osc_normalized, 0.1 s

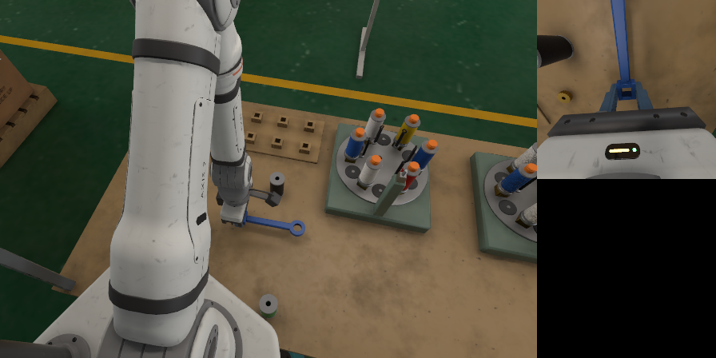R 340 147 851, 0 0 -100, -90 -43 0, 30. Base. Camera 118 -116 1605, 40 31 -86, 60 -80 -1

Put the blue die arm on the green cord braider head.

[0.062, -0.076, 0.140, 0.002, -0.002, 0.111, 1.00, 0.000, 0.000, 0.000]
